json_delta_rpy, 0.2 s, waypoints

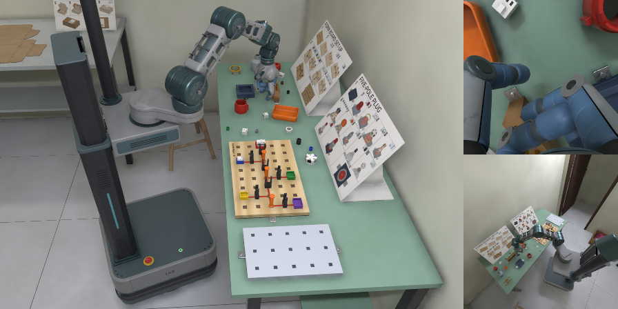R 602 87 58, 0 0 -100, 4 100 0, 44, tips 0 -30 157, -15 0 129, 0 33 157, 23 0 97. Base. Camera -128 -1264 1042, 29 69 -66, 92 -38 1

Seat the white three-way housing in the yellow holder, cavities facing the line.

{"arm": {"position": {"x": -27.1, "y": -64.0, "z": 8.5}, "rotation": {"roll": 0.0, "pitch": 0.0, "yaw": -0.1}, "thumb": {"thumb_x": 0.0, "thumb_y": -0.1, "thumb_z": -0.2}, "index": {"index_x": -2.3, "index_y": 0.0, "index_z": -2.4}, "middle": {"middle_x": 0.0, "middle_y": 0.2, "middle_z": -0.2}, "ring": {"ring_x": 0.7, "ring_y": 0.0, "ring_z": 2.1}}, "base": {"forward": -0.2, "left": 0.0, "turn_left": 0.0}}
